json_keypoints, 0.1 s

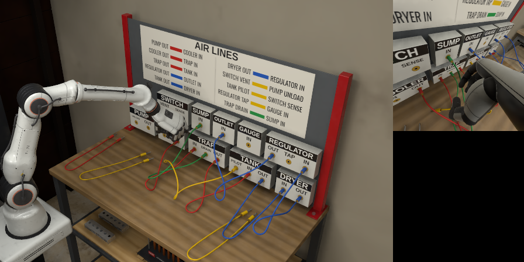R 708 -187 214, 22 29 -93, 54 -83 -13, 17, tips 24 39 155, 24 94 157, 9 61 105, -14 58 93, -30 56 85. Base. Camera -499 -1284 1251, 67 53 -53, 62 -78 0
{"arm": {"points": [682.3, -221.1, 326.6, 698.0, -171.5, 216.9, 718.1, -202.3, 212.1], "thumb": [24.2, 39.4, 154.6], "index": [24.0, 94.0, 156.9], "middle": [9.2, 61.4, 105.1], "ring": [-13.8, 57.5, 93.4], "little": [-30.2, 55.5, 84.5]}, "base": [0.0, 0.0, 0.000]}

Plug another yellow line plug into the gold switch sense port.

{"arm": {"points": [666.3, -237.9, 317.6, 677.0, -188.2, 207.3, 699.7, -216.9, 202.8], "thumb": [24.3, 39.4, 154.6], "index": [23.8, 93.7, 156.8], "middle": [9.1, 61.9, 104.9], "ring": [-13.9, 57.8, 93.0], "little": [-29.9, 55.5, 84.5]}}
